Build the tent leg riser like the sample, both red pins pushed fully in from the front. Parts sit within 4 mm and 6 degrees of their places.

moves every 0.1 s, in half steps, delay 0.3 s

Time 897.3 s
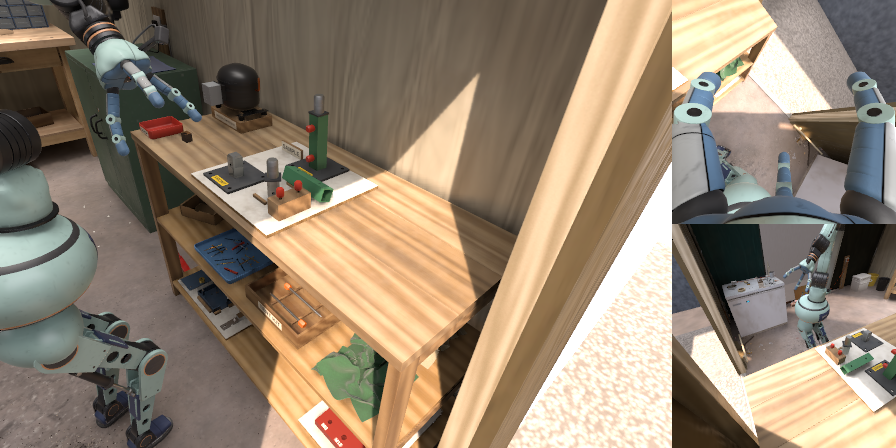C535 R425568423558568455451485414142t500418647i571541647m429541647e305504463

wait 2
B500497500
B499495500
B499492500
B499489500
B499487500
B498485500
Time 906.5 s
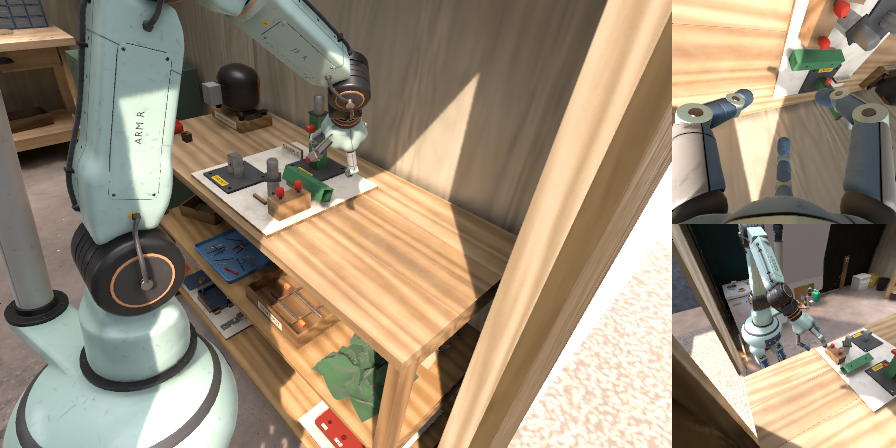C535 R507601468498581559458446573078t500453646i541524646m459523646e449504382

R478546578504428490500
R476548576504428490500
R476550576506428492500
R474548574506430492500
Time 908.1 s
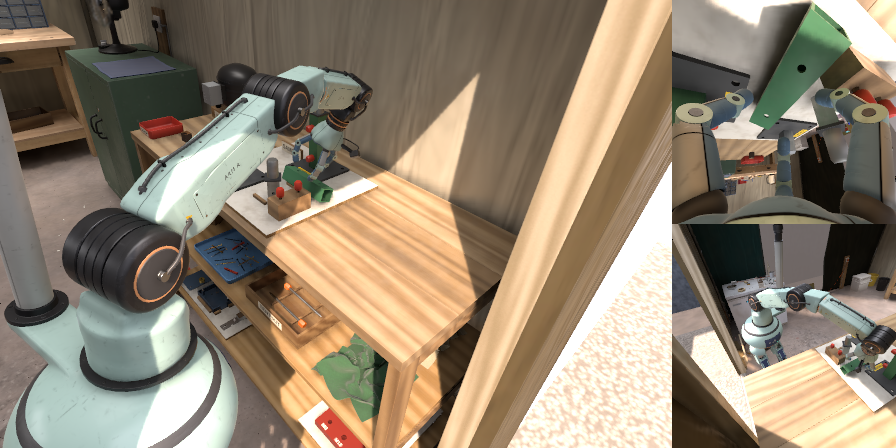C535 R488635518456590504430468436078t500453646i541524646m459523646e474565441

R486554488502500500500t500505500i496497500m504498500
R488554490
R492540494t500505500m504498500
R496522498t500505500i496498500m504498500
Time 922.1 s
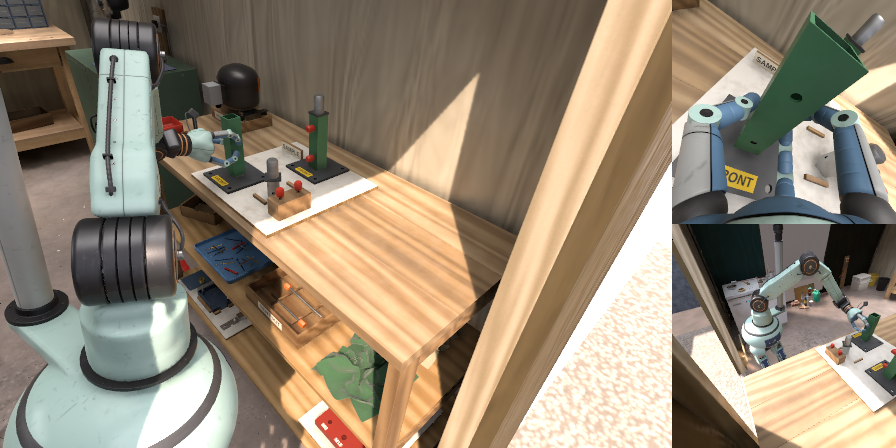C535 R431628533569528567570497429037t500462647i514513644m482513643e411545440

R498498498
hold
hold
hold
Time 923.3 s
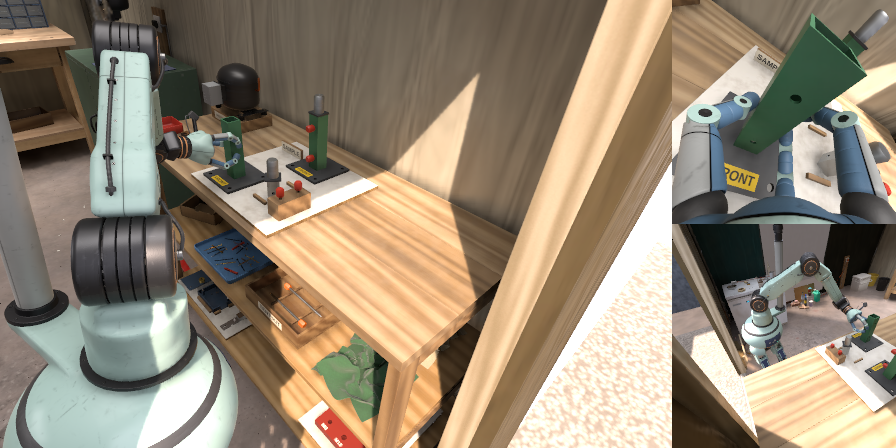C535 R430629532569528567570496429039t500460647i513515644m481514644e411545440

Rt500503500i512503502
Ri503499501m497501501
hold
hold
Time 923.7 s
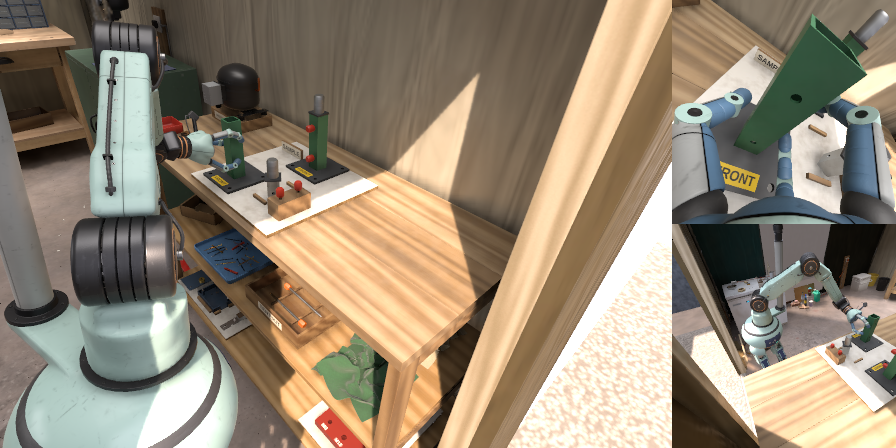C535 R430629533569528567570497429071t500451646i535523646m466521646e411545440

hold
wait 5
R480496478
R462492456500502504500t500506500i496497500m504497500
R474484444502514520500t500510500
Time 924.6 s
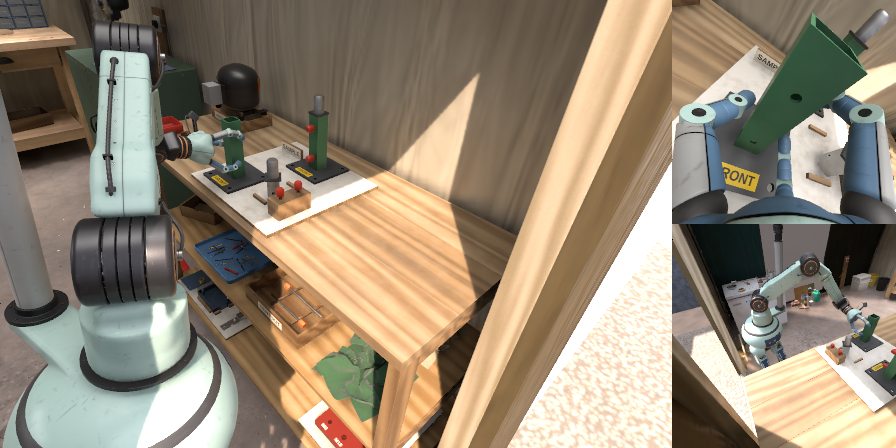C535 R430629532569528567570497429072t500456647i538522646m462522647e411545440

R496480442502524536500t500505500i496497500m504497500
R514478448504532542500t500505500i496498500m504497500
R522478458506536546500t500503500i496498500m504497500
R526480466506536546500t500501500i499500500m501500500
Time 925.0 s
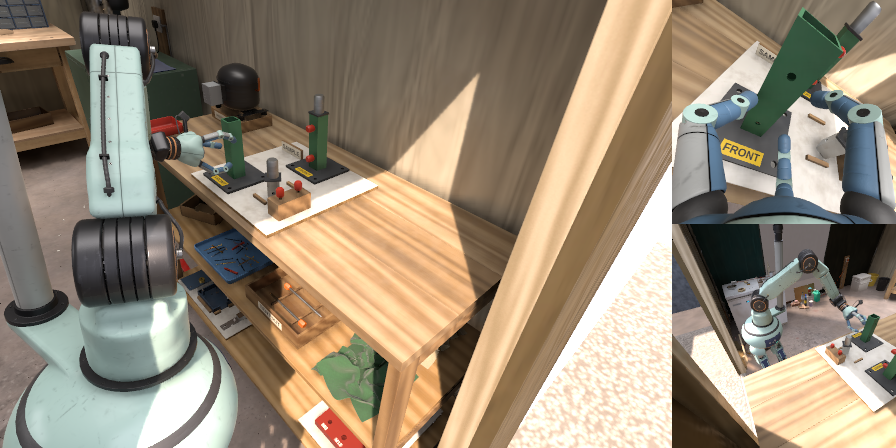C535 R425627525569532564568501426065t500460647i535520647m465521647e409541436

R528480472506538544500t500506499i493496499m506496499
R528482478506538542500t500501500i498499500m502499500
R528482480506538544500t500505499i494496499m506496499
R528482484506538542500t500498500i501500500m499500500
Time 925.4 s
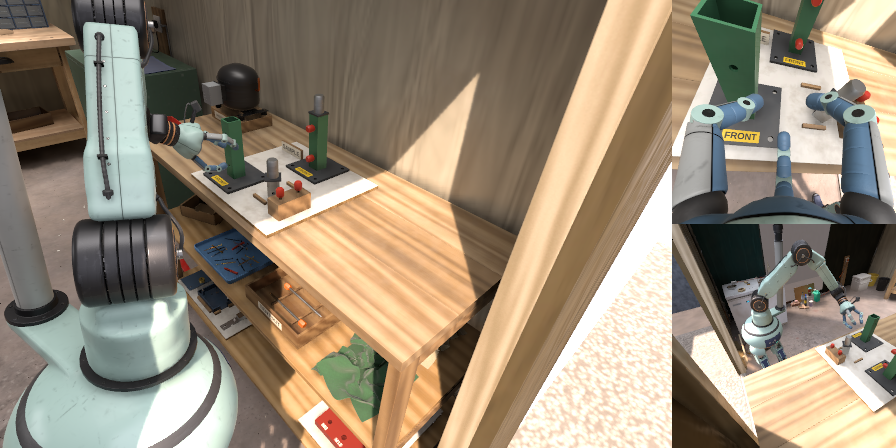C535 R429623514569553549544524413056t500465647i532518647m469518647e414530428

R528482486506540542500
R530484488506540542500
R532486490506538542500
R532488492506538542500
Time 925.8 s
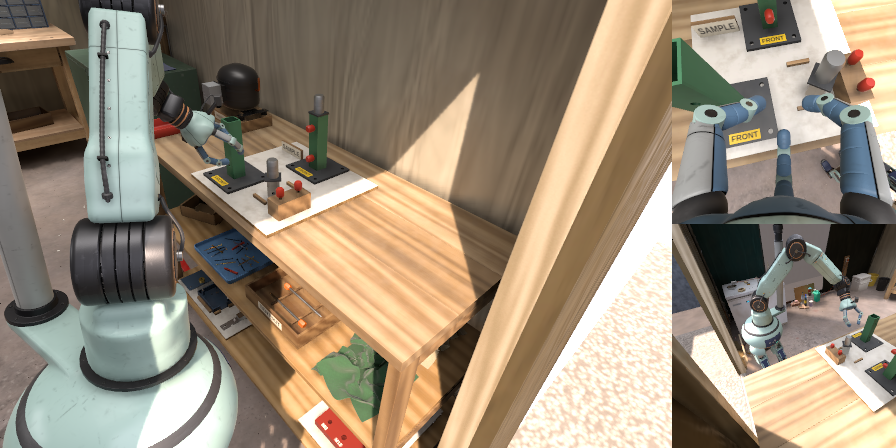C535 R435620509561572534508537407047t500468646i527516646m473515646e421524423

R532486494506538542500
R532488496506538542500
R534490498506538542500
R536492496506538542500
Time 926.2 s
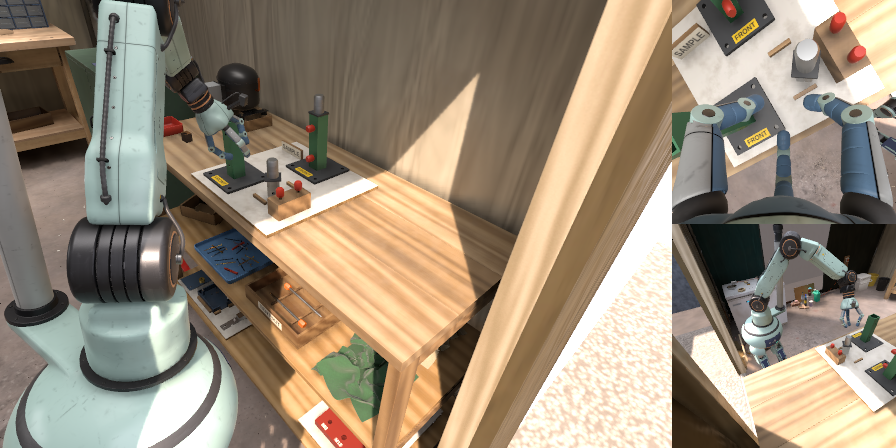C535 R441618507543587522469538413052t500466646i529516646m470516646e430520419

R536492496508538542500
R534494498508536542500
R534498498508534544500
R536498498508536546500
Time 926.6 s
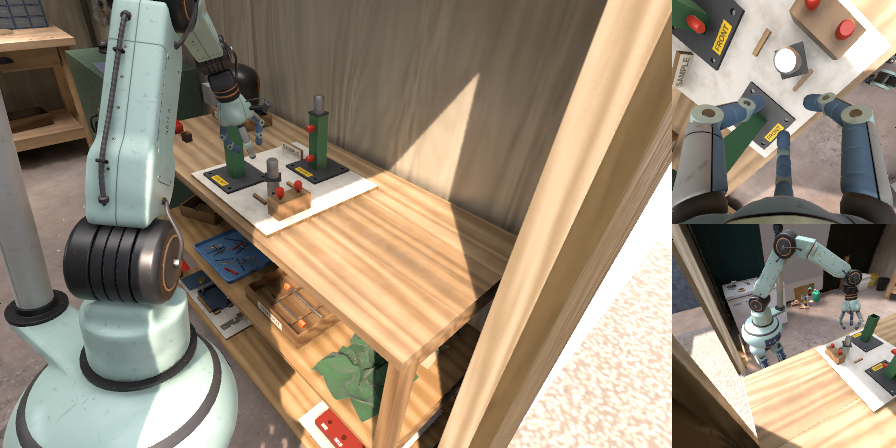C535 R448616506519596518435526428052t500466646i529516646m470516646e438518416

R538500496510536544500
R536502494510534542500
R532504494510532540500
R526506496510526534500
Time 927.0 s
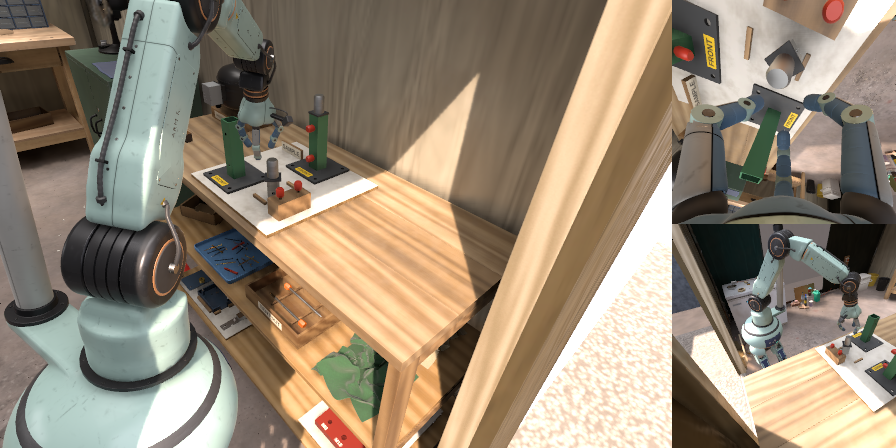C535 R455615505493597522413505450052t500466646i529516646m470516646e446517414

R520504498508520524500
R510502498504510512500
hold
hold
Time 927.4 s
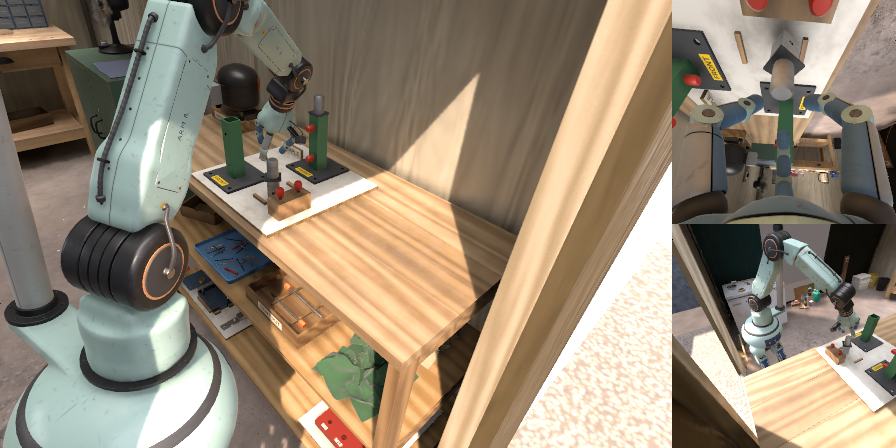C535 R461615504471590534406481471052t500466646i529516646m470516646e453518412

hold
R500500500
R500504500
R500520500
R500538500t500504500i496498500m504498500
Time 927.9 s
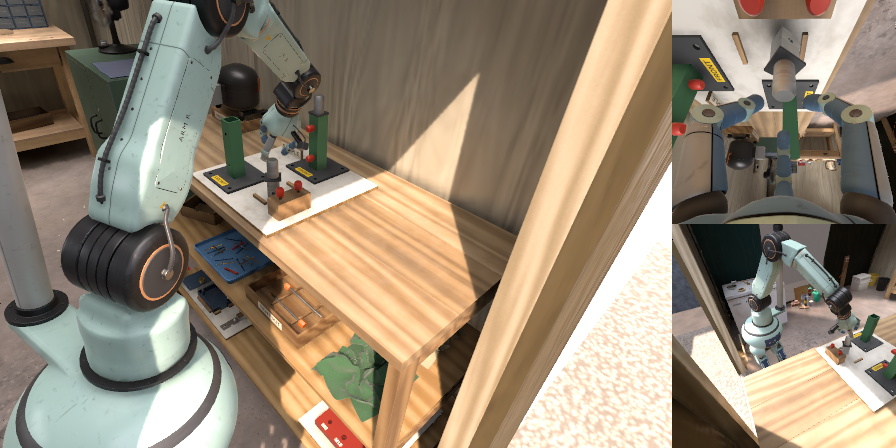C535 R463616504468587537406477475052t500466646i529516646m470516646e454518412

R500546502500498502500
R500548502t500504500
R500538500t500504500i496498500m504498500
R498528498t500504500
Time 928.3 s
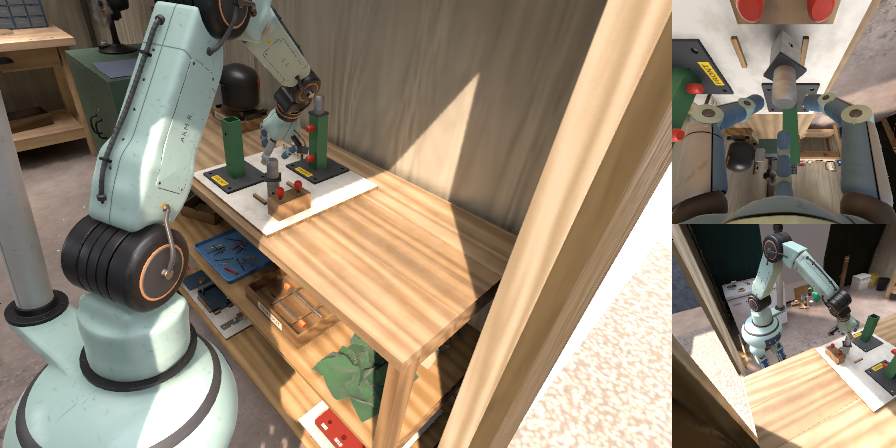C535 R463620504468587537406477474051t500466646i529516646m471516646e455519413

Rt500504500i497498500m504498500
R500504500t500504500i497498500m504498500
Rt500504500i497498500
Rt500504500i497498500m504498500
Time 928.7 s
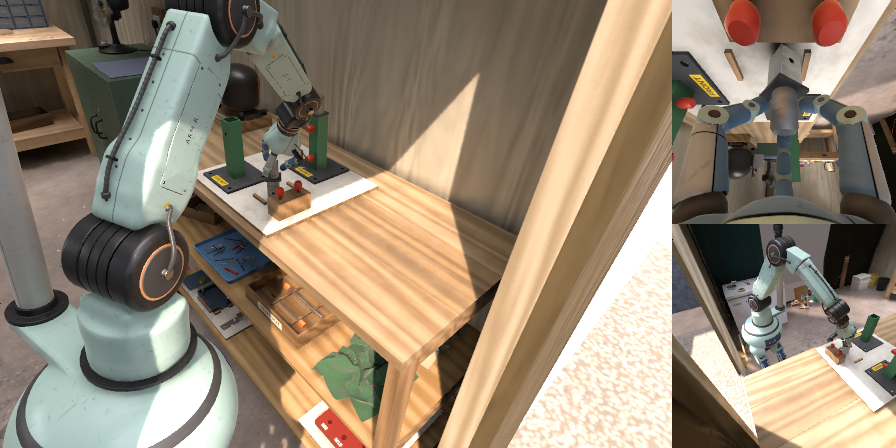C535 R462628504467587536407476474040t500472646i524514646m475514646e457522417

Rt500504500i496498500m501500500
Rt500502499i497498499m503498499
Rt500509496i488493494m513493494
Rt500516492i480488488m522487488
